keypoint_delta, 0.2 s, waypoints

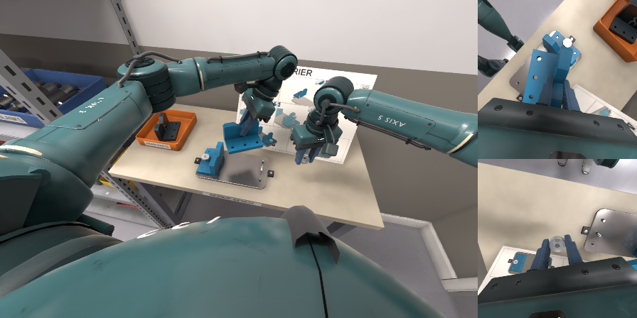R 197 407 327, 1 100 -1, -98 0 -18, 29. L 12 368 416, -43 89 -12, -28 0 96, 18. Base. Head 18 51. Camera 517, 0 78 63, 100 0 0

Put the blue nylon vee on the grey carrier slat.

R500499500472501494528501504 L504495494507500467503500503 B500500500
